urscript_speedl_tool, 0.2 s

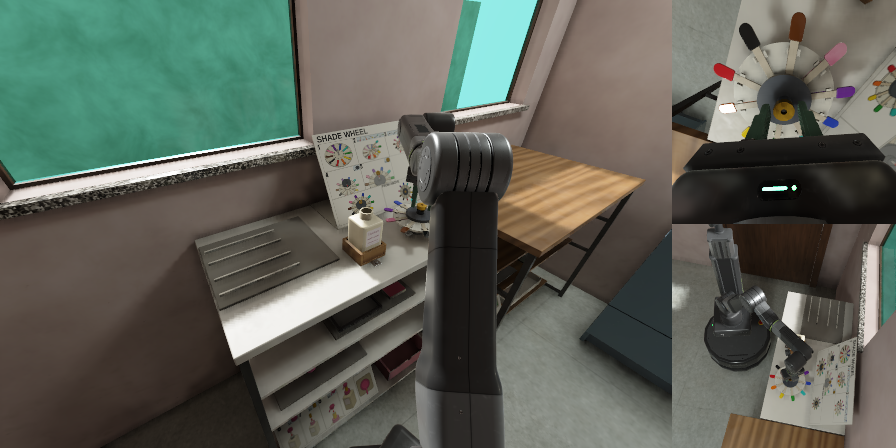R 261 403 711, 0 100 0, -91 0 42, 38. Base. Head 42 34. Camera 496, 0 55 83, 100 0 0

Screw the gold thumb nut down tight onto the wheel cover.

speedl(in_tool([-0.002, 0.001, 0.001, 0.00, 0.01, -0.01]), a=5)
rq_move(255)
set_base([0.000, 0.000, 0.00])
set_head([0.00, 0.00])
